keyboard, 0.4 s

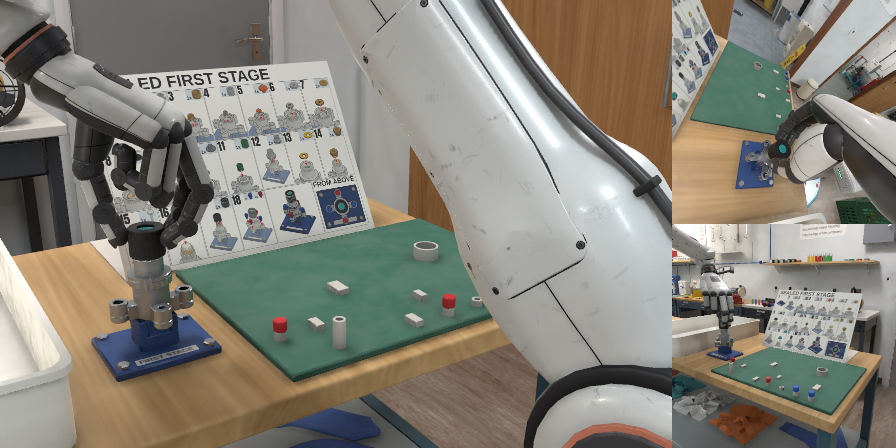R -207 258 748, 0 100 1, 99 0 16, 33, tips 21 39 177, 34 93 178, 9 94 178, -15 61 79, -31 59 72. Base. Camera 406, 0 32 95, 100 0 0

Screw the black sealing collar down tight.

> d1 r1 s1 q34 z8 thumb 0 -6 0 index 0 6 0 middle 0 6 0 ring 0 -1 1
